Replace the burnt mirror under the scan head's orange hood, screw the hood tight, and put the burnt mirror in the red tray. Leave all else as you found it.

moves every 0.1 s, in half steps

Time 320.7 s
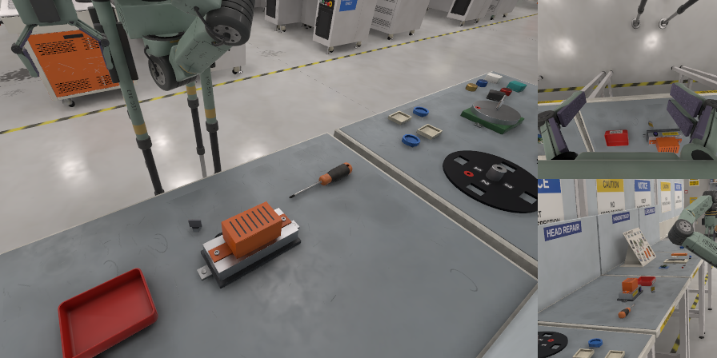C542 R402557393500600500588500548120e482532413

hold
R500494500
R500480500e500482500
R500464500e500464500
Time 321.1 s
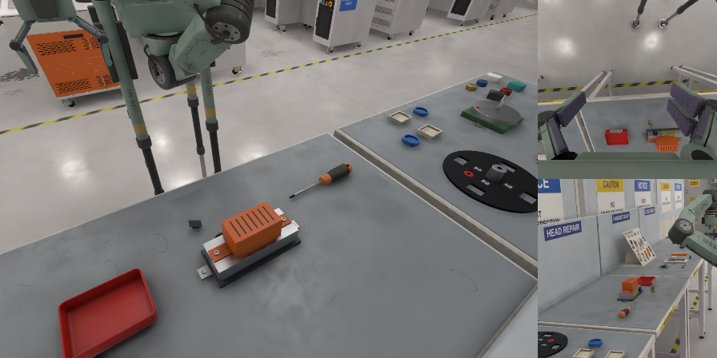C542 R402554393500600500588500548120e482531413

R500452500e500452500
R500458500e500456500
R500466500e502462498
hold
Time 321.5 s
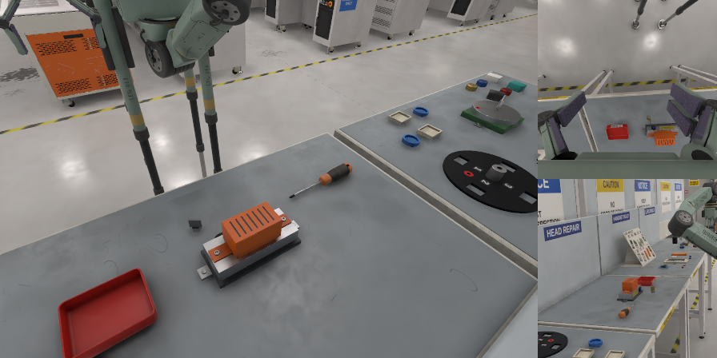C542 R402546393500600500588500548120e482522413

R500496500
hold
hold
hold
hold
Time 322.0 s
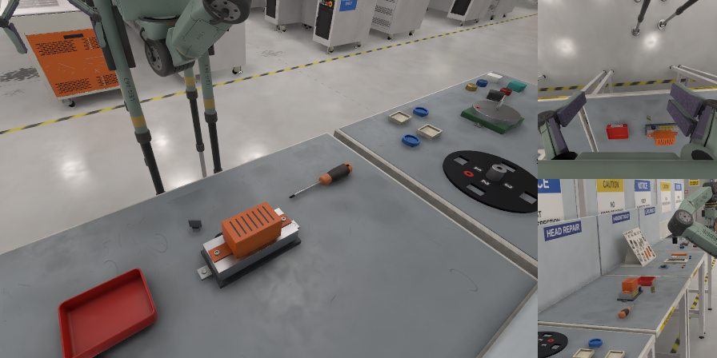C542 R402546393500600500588500548120e482522413

B508500504
B523499511
B540499518
B551499523
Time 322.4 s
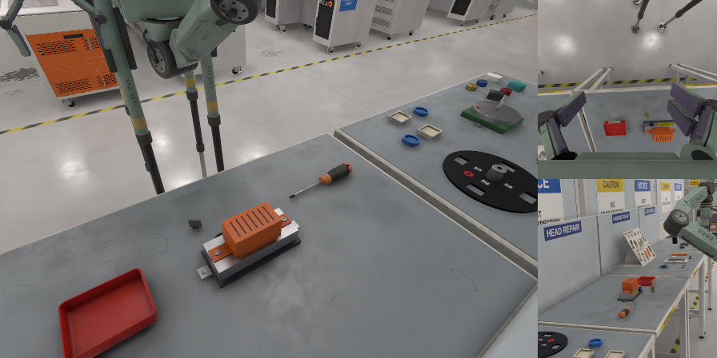C542 R409546386500600499586500551120e489521408

B552499523
B546499521
B533499515
hold
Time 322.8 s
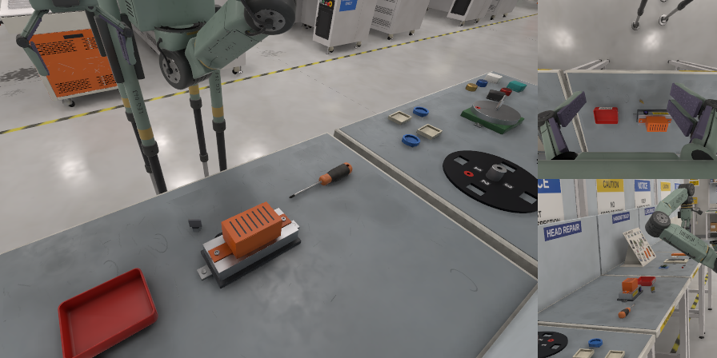C542 R426546370500600500583500556120e504522397

hold
hold
hold
hold
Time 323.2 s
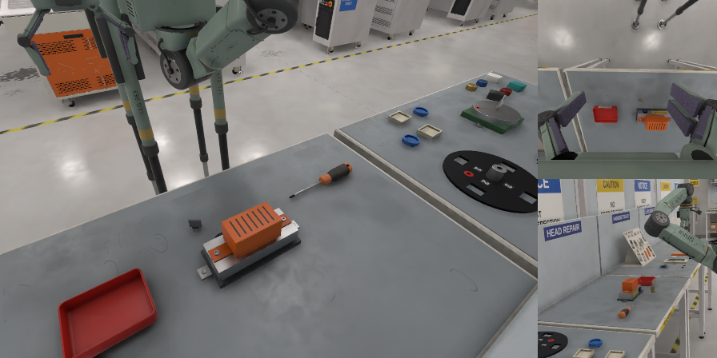C542 R426546370500600500583500556120e504522397

hold
hold
hold
hold
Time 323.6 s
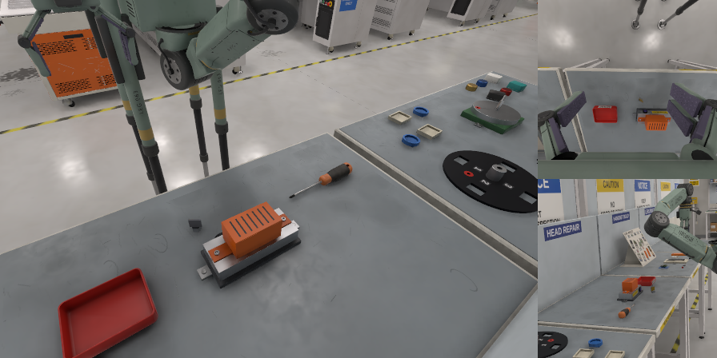C542 R426546370500600500583500556120e504522397

R526502505500500500460
R551508508500498500460
R579524511500490500460
R595538514500480502460
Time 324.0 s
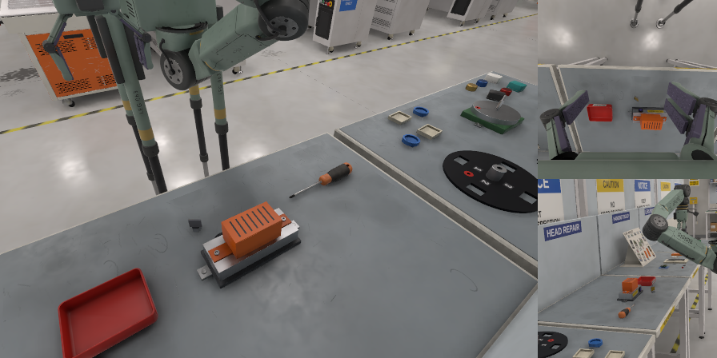C542 R435548371500600500581500558110e511526401

R604550518497464507460
R608556519495452515460
R613560518493442525460e589596629
R613558518492442533467e576608647
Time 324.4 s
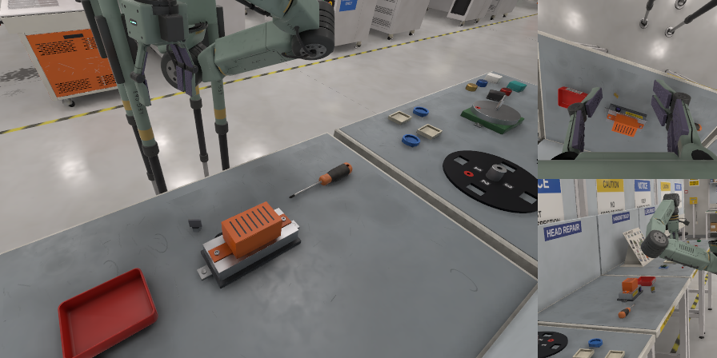C542 R457559375490599495559511580074e529543421

R613558518491442537500e554594684
R611558517494442542500e527582697
R613558518496444544500e506598672
R613558516499448547500e493620633
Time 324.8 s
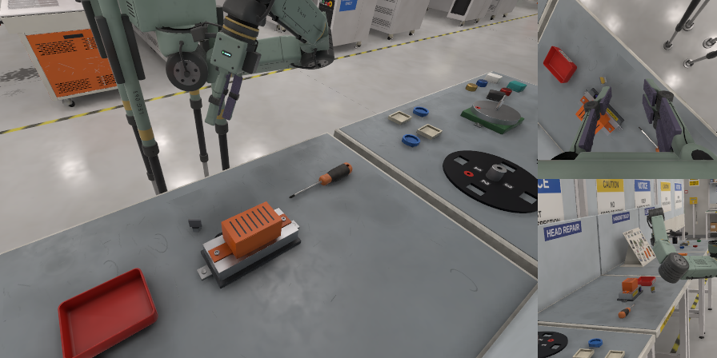C542 R480571378466592481517526595051e537563458

R613558516501452547500
R613556518505454548500
R617556518507456550500
R615554518509462549500
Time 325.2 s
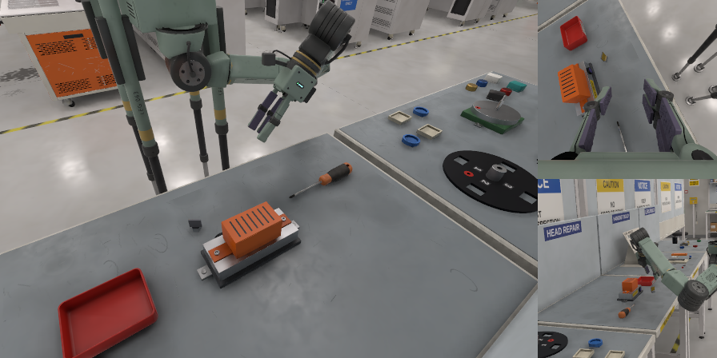C542 R503583382444576467476523594051e531587476

R615556516509466547500
R615554516512470545500
R617552516512476543500e490518508
R617550518513480539500e501486504
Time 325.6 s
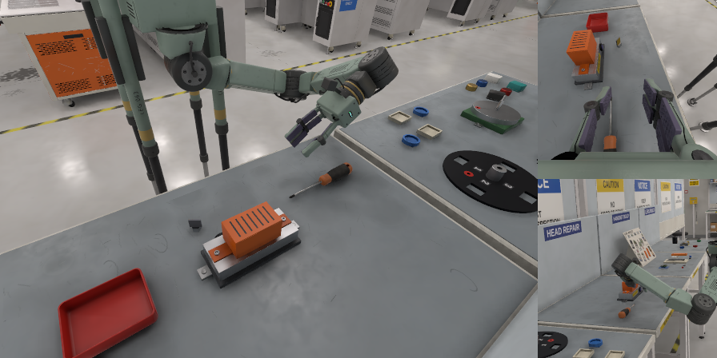C542 R527594385429557458452504587051e527599480

R615548518512482535500e510478490
R611544515510484531500e519470475
R590536511508490522500e520468471
R566524509506494513500
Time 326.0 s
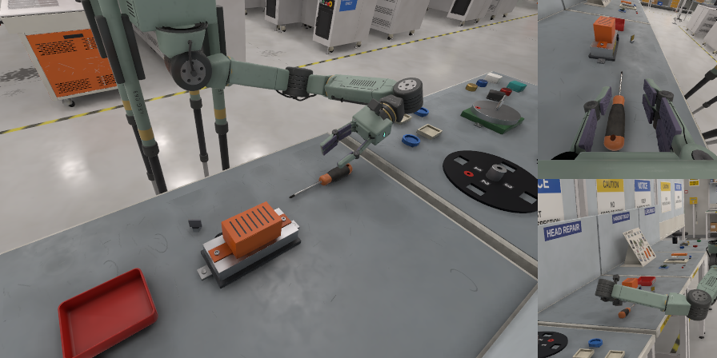C542 R549603389423543454443486581051e530594476

R534510504505496507500
R511500498
hold
hold
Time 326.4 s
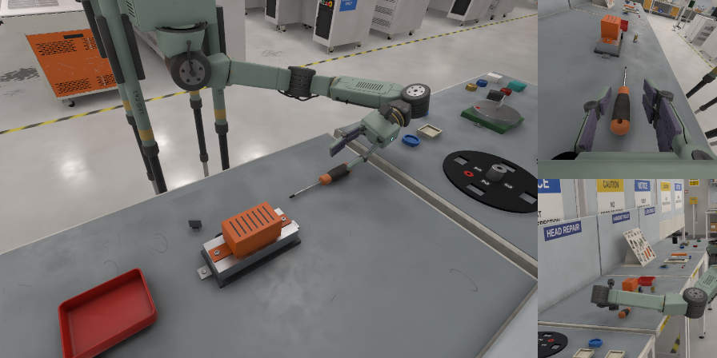C542 R553605390422541453442482580051e531593474

hold
hold
hold
R500498498
hold
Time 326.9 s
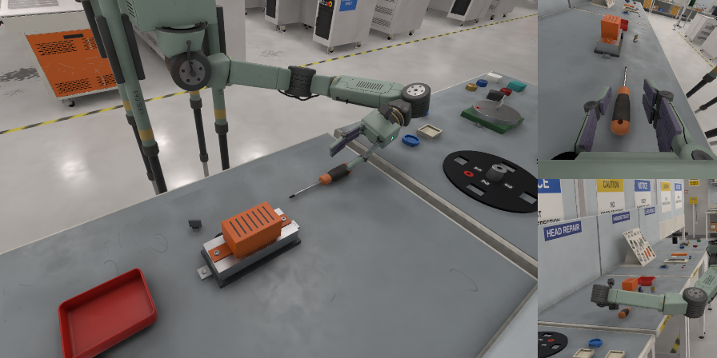C542 R553605389422542453442483580051e531592474

hold
hold
R500518498500504500500
R499538496500508500500e505502485
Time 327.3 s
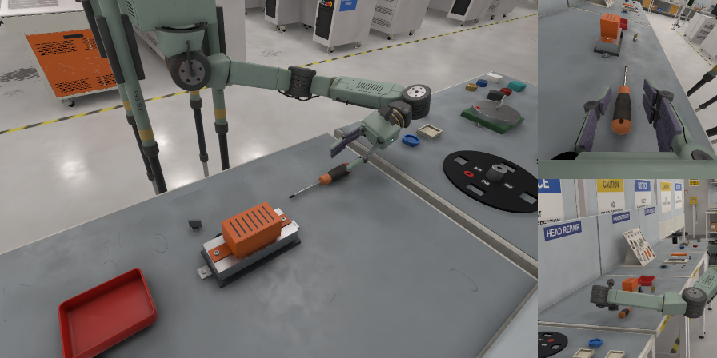C542 R553607389421542454444483581051e531593473

R499546496500508500500e504498489
R500542498e501500496
R500534500e498506500
R500528500
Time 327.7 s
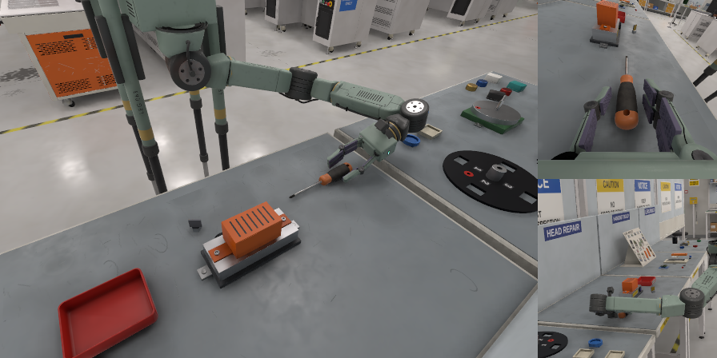C542 R553615389420542456446483582051e532593471

R500514500
hold
R500500500
R500500500500500500460
R500500500500500500460
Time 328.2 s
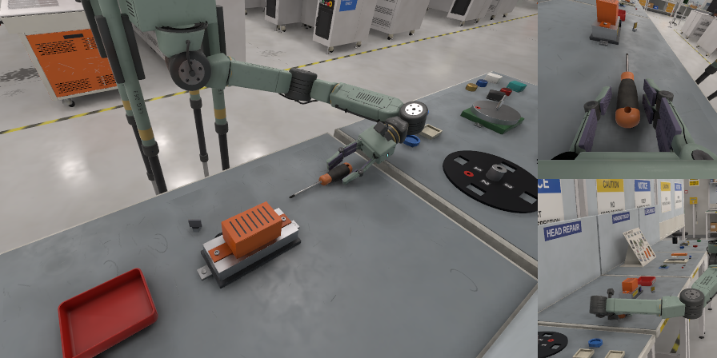C542 R553616389420542456446483582048e531594471

R500500500500500500460
R500500500500500500460
R500500500500500500462
hold
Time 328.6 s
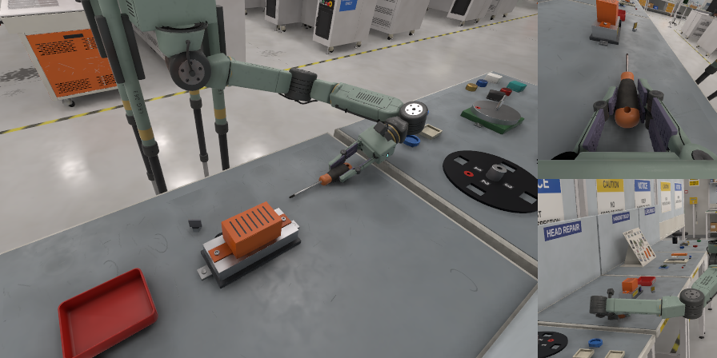C542 R553616389420542456446483582031e531594471

hold
hold
hold
hold
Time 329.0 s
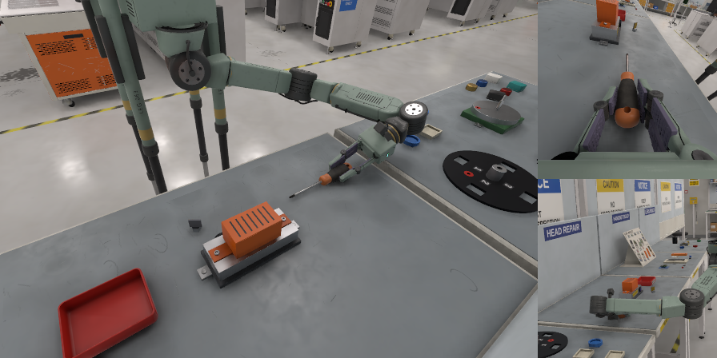C542 R553616389420542456446483582031e531594471

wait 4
R500500502
hold
hold
R500502500
hold
R500496500
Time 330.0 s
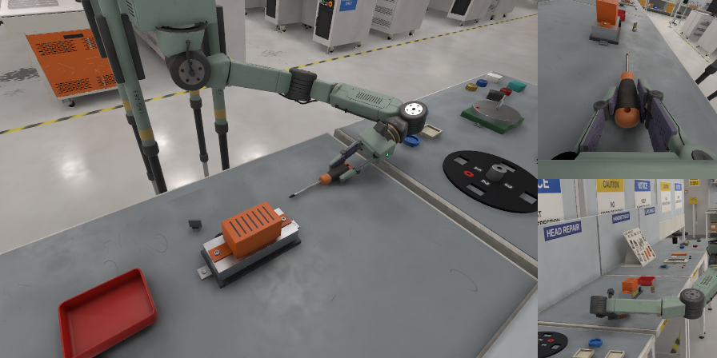C542 R553616389420542456446483582031e531594471

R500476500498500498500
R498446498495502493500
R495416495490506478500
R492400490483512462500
